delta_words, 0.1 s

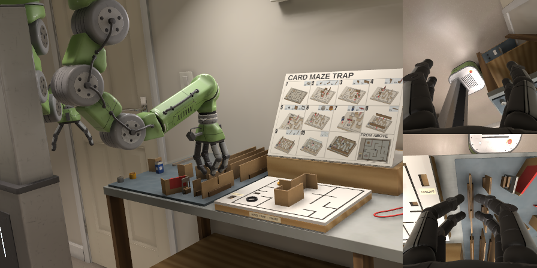R -4 372 1401, -1 100 1, -73 -1 68, 17, tips 19 -17 147, 18 16 147, -18 17 147, -18 -16 146. L -557 325 1834, 0 100 0, 97 0 23, 126, tips 18 74 147, 18 -74 147, -18 -74 147, -18 74 147. Base. Camera 462, -2 18 98, 99 10 0

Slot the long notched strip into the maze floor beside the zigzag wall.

R left 4 down 12 away 2 tipaway 0 open 1t500500500i500501500m500501500r500500500 L right 0 B500500500
